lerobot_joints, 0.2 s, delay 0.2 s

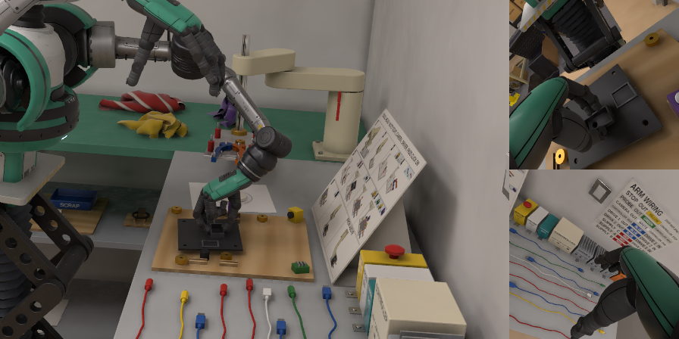R joints 12 98 35 94 98 -95 9, 394 -472 455, 0 0 -100, 100 0 0, 96, tips 15 -12 123, 21 106 124, 4 106 125, -13 107 122, -28 104 102. L joints 97 12 -118 68 -44 86 53, 427 34 40, 1 -1 -100, 99 15 1, 23, tips 15 -29 124, 24 -67 125, 6 -67 125, -9 -40 59, -21 -39 54. Torso joints 293. Base. Camera 566 -1638 713, -4 95 -31, 99 7 8
{"right_j1.pos": 12.3, "right_j2.pos": 98.5, "right_j3.pos": 35.3, "right_j4.pos": 93.8, "right_j5.pos": 97.8, "right_j6.pos": -95.1, "right_j7.pos": 8.7, "right_grip.pos": 100, "right_thumb_x.pos": 15.0, "right_thumb_y.pos": -12.0, "right_thumb_z.pos": 123.1, "right_index_x.pos": 21.1, "right_index_y.pos": 105.7, "right_index_z.pos": 124.2, "right_middle_x.pos": 4.0, "right_middle_y.pos": 106.2, "right_middle_z.pos": 125.3, "right_ring_x.pos": -12.5, "right_ring_y.pos": 106.7, "right_ring_z.pos": 121.6, "right_little_x.pos": -28.2, "right_little_y.pos": 104.4, "right_little_z.pos": 102.2, "left_j1.pos": 97.4, "left_j2.pos": 12.4, "left_j3.pos": -118.4, "left_j4.pos": 68.5, "left_j5.pos": -44.3, "left_j6.pos": 85.7, "left_j7.pos": 52.8, "left_grip.pos": 24, "left_thumb_x.pos": 15.4, "left_thumb_y.pos": -29.0, "left_thumb_z.pos": 124.0, "left_index_x.pos": 24.2, "left_index_y.pos": -66.9, "left_index_z.pos": 125.4, "left_middle_x.pos": 6.2, "left_middle_y.pos": -66.9, "left_middle_z.pos": 125.5, "left_ring_x.pos": -9.3, "left_ring_y.pos": -39.8, "left_ring_z.pos": 58.7, "left_little_x.pos": -21.0, "left_little_y.pos": -39.5, "left_little_z.pos": 53.5, "t1.pos": 292.6, "forward.pos": 0.0, "left.pos": 0.0, "turn_left.pos": 0.0}

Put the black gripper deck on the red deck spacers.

{"right_j1.pos": 12.3, "right_j2.pos": 98.5, "right_j3.pos": 35.3, "right_j4.pos": 93.9, "right_j5.pos": 97.8, "right_j6.pos": -95.1, "right_j7.pos": 8.8, "right_grip.pos": 100, "right_thumb_x.pos": 14.9, "right_thumb_y.pos": -11.9, "right_thumb_z.pos": 123.1, "right_index_x.pos": 21.1, "right_index_y.pos": 105.6, "right_index_z.pos": 124.3, "right_middle_x.pos": 3.9, "right_middle_y.pos": 106.2, "right_middle_z.pos": 125.3, "right_ring_x.pos": -12.6, "right_ring_y.pos": 106.7, "right_ring_z.pos": 121.6, "right_little_x.pos": -28.2, "right_little_y.pos": 104.3, "right_little_z.pos": 102.2, "left_j1.pos": 104.7, "left_j2.pos": 20.5, "left_j3.pos": -116.7, "left_j4.pos": 76.1, "left_j5.pos": -43.6, "left_j6.pos": 91.4, "left_j7.pos": 53.1, "left_grip.pos": 8, "left_thumb_x.pos": 19.1, "left_thumb_y.pos": -60.1, "left_thumb_z.pos": 110.8, "left_index_x.pos": 21.8, "left_index_y.pos": -50.7, "left_index_z.pos": 119.6, "left_middle_x.pos": 5.2, "left_middle_y.pos": -50.9, "left_middle_z.pos": 118.4, "left_ring_x.pos": -9.4, "left_ring_y.pos": -39.9, "left_ring_z.pos": 58.2, "left_little_x.pos": -21.0, "left_little_y.pos": -40.6, "left_little_z.pos": 51.2, "t1.pos": 292.7, "forward.pos": -0.2, "left.pos": 0.0, "turn_left.pos": 0.0}
